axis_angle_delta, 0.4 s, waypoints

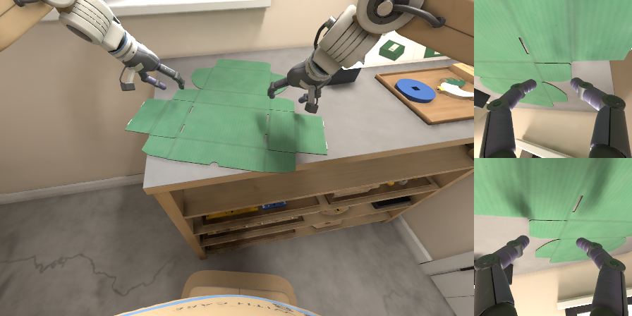R 584 -107 62, 52 19 -84, -7 98 18, 70, tips 0 -43 146, 0 43 147. L 620 231 61, 42 -33 -84, 26 94 -24, 50, tips 0 34 146, 0 -33 147. Base. Head 3 52. Camera 109 5 390, 61 4 -79, 6 -100 0

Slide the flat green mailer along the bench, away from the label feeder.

right position: 0.9 -0.2 -4.2; gripper: 7.0; index: 0.0 0.1 0.0
left position: 0.9 -0.1 -4.3; rotation: -0.11 -0.99 0.09 0.1; gripper: 5.0; thumb: 0.0 0.0 0.0; index: 0.0 -0.1 0.0
base: 0.0 0.0 0.0
